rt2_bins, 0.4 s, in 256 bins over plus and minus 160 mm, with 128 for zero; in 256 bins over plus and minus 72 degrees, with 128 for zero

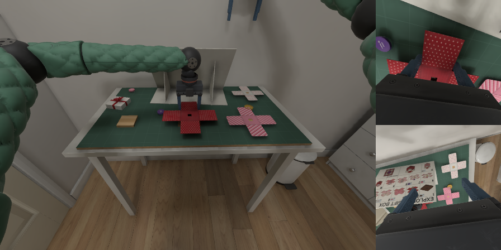R 965 -265 381, 0 0 -100, 1 -100 0, 110. L 718 -17 55, 0 0 -100, 1 -100 0, 77. Base. Head -1 39. Camera 150 -2 413, 77 -1 -64, -1 -100 0

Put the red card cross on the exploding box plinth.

0 128 128 128 128 128 128 0 128 129 126 128 128 128 90 128 128 128 128 128
